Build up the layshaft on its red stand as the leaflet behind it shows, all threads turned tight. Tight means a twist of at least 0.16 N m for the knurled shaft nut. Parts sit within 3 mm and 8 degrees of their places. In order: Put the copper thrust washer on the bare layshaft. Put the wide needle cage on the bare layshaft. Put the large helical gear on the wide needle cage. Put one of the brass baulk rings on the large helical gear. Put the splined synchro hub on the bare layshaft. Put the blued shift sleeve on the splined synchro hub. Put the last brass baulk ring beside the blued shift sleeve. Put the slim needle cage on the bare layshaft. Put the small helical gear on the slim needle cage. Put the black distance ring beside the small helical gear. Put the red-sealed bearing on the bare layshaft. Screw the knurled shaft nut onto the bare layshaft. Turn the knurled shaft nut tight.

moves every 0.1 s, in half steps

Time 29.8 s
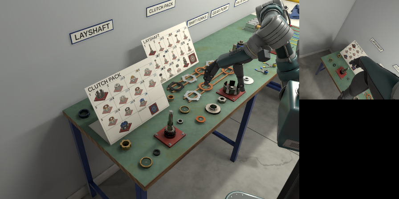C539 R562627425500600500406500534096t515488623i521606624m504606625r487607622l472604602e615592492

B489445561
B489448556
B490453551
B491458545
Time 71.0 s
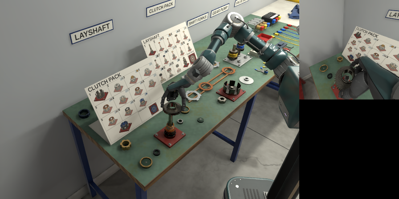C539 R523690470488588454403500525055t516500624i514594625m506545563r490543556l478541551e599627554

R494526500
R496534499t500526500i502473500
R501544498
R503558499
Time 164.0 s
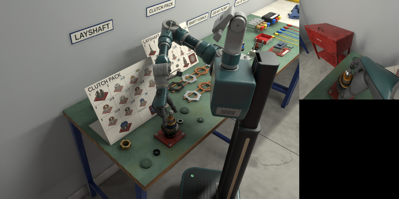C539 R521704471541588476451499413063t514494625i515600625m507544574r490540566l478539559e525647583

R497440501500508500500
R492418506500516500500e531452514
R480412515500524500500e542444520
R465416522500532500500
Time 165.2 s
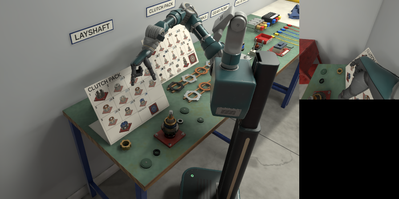C539 R488665491517588456407499463063t514494625i515600625m507544574r490540566l478539559e546627592

R426468545500536500500
R424472545502536501500
R422476544502536501500
R422482546502534501500e496484486
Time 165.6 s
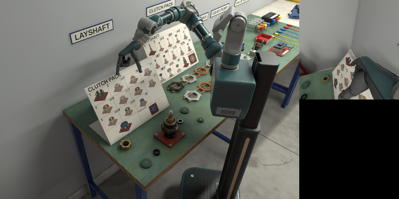C539 R471660501506588453401500488063t514494625i515600625m507544574r490540566l478539559e547624591

R422486546500528500500
R422492546500522500500
R419496547
R417500549
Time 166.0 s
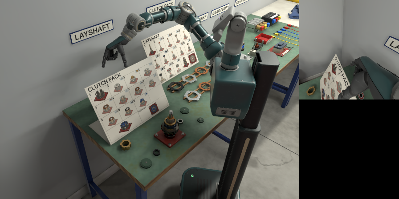C539 R453658512500588453400500500063t514494625i515600625m507544574r490540566l478539559e543624588

R417502547e464522486
R420504545
R422516544501502503500
R427532543
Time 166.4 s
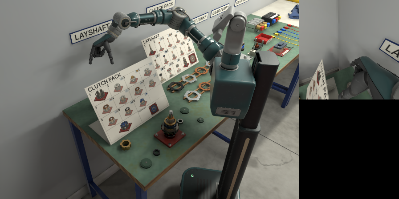C539 R436661522500588453400500501063t514494625i515600625m507544574r490540566l478539559e534629585

R435552538
R446568529
R462582521
R474590515
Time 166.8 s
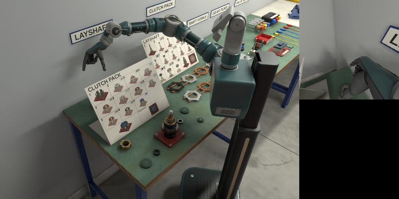C539 R425676529500588453400500501063t514494625i515600625m507544574r490540566l478539559e527639583

R485594508e487544502
R491596503e489544503
R496596501e491544503
R500596500e491544503
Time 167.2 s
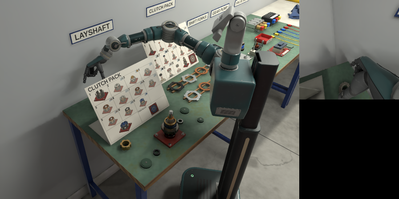C539 R422697530499588453400500501063t514494625i515600625m507544574r490540566l478539559e525648583

R503596499e489546501
R503596497e490548499
R503596497e490550497
R501590498e491552495
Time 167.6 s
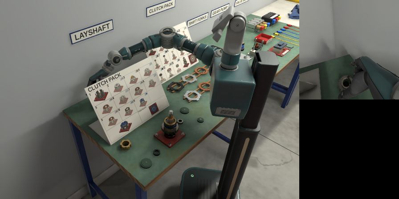C539 R423718530499588453400500501063t514494625i515600625m507544574r490540566l478539559e524657584

R501570498e494540494
R503546497
R503520497
hold
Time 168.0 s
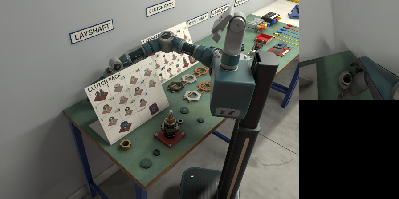C539 R423726530499588453400499501063t514494625i515600625m507544574r490540566l478539559e522663583

hold
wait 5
R501514498t500504500i500495500
R500528500
R500532500i500495500
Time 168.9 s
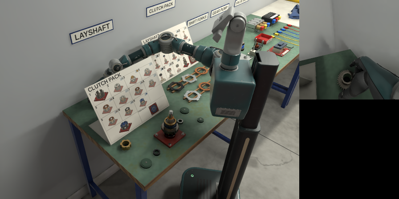C539 R422729530499588453400499501058t515497625i515596625m507544574r490540566l478539559e522665582

R503524499t500503500i500497500
R503512497500502500500t500503500
Ri500497500
Rt501509501i501489501m500500498r500500498l500500499
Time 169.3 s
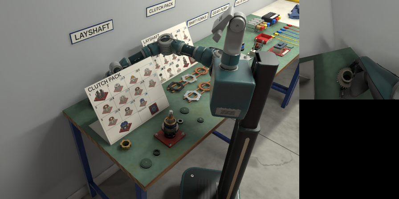C539 R422733530499588453400500501053t515500625i515593625m507544574r490540566l478539559e522667582

Rt500499500i500499500m499500500r500500501l501500500
Rt500506500i500494500m500500499r500500499l501500499
Rt500500499i500503499m500500501r500500501l500500501
Ri500502499
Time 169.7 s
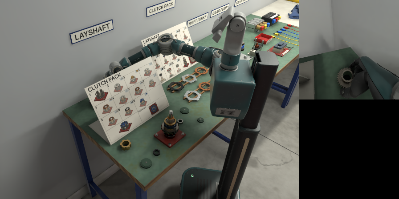C539 R422733530499588453400500501046t515504625i515588625m506544574r490540565l479539559e522667582

Ri500498500
Rt500511500i500486500m500500498r500500498l500500499
Rt501521499i502476498m500500497r500500497l501500497
Rt501524498i502476497m500500497
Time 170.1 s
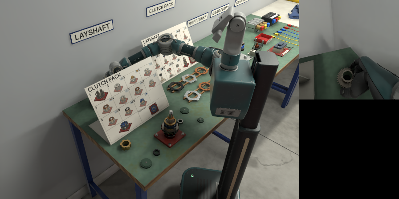C539 R422733530499588453400500501043t515506624i515584625m506544572r490540564l479539558e522667582

Rt501524498i502475497m500500497r500500497l501501497
Rt501525498m500500497r500500497
Rm500500497l500500498
Rm500500497r500500497l500500498
hold
Rm500500497r500501497l500501498
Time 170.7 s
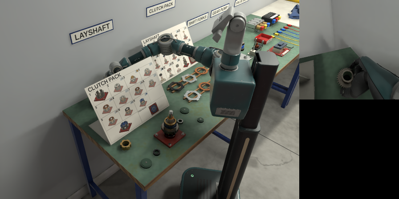C539 R422733530499588453400500501042t515506625i515584626m506544567r490540559l479540554e522667582

R503496499
R503482499m500500497l500501498
R501460496m500501498r499501498
R501424496
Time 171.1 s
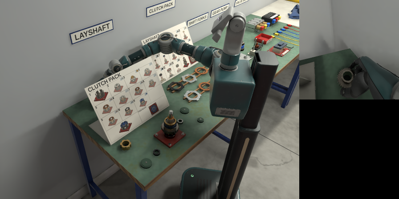C539 R422728530499588453400500502043t514506625i515584626m506544564r490541557l478541552e522665582

R503396497
R503384499m500501499r500502499e507448504
R503386497500498500500e506450500
R501386496e506450496
